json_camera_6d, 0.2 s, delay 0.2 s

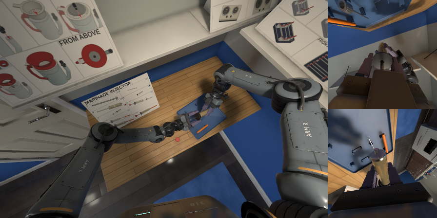R 272 24 768, -27 79 55, 46 61 -65, 32. L 212 47 747, 89 -34 31, -31 -94 -16, 53. Base. Head -9 69. Camera 873, 0 -36 -93
{"right": {"position": [0.272, 0.024, 0.768], "rotation": [0.845, -0.075, 0.529, 0.459, 0.609, -0.647], "gripper": 0.032}, "left": {"position": [0.212, 0.047, 0.747], "rotation": [-0.345, -0.043, 0.937, -0.310, -0.938, -0.157], "gripper": 0.053}, "base": [0.000, 0.000, 0.000], "head": [-0.149, 1.202]}

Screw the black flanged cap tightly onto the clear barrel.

{"right": {"position": [0.273, 0.024, 0.768], "rotation": [0.846, -0.078, 0.528, 0.460, 0.608, -0.647], "gripper": 0.000}, "left": {"position": [0.213, 0.047, 0.747], "rotation": [-0.346, -0.043, 0.937, -0.310, -0.938, -0.158], "gripper": 0.068}, "base": [0.000, 0.000, 0.000], "head": [-0.148, 1.201]}
